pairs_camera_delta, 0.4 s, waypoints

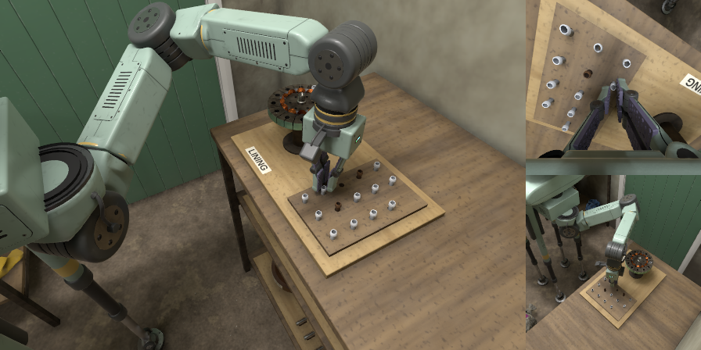R 119 10 596, 6 68 73, -81 -40 44, 10. Base. Camera 501, -6 -68 -73

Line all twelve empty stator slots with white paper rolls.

position x=-1 y=-8 z=-9 grip=-2 | base forward=+0 left=+0 turn_left=+0.0
